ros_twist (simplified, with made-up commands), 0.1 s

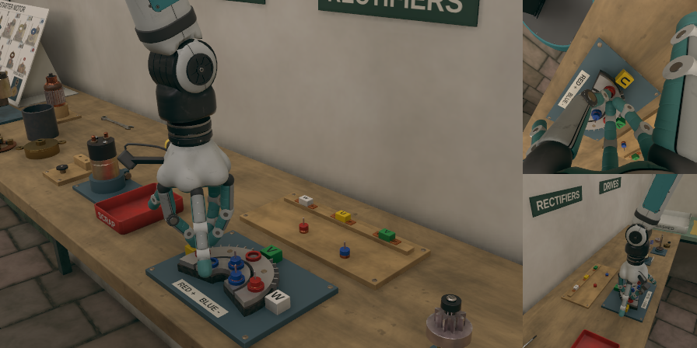R 458 41 882, 0 0 -100, 99 -17 0, 8, tips 0 -10 148, 112 -37 130, 6 11 148, -6 11 149, -112 -37 129. Camera 98 -645 1309, 52 76 -40, 81 -59 -5

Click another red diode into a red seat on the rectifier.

twist: {linear: {x: -0.003, y: 0.001, z: 0.034}, angular: {x: 0.00, y: 0.00, z: 0.00}}
gripper: {position: 0.005}
thumb: {thumb_x: 0.000, thumb_y: 0.000, thumb_z: 0.000}
index: {index_x: 0.000, index_y: 0.000, index_z: 0.000}
middle: {middle_x: 0.000, middle_y: 0.000, middle_z: 0.000}
ring: {ring_x: 0.000, ring_y: 0.000, ring_z: 0.000}
little: {little_x: 0.000, little_y: 0.000, little_z: 0.000}
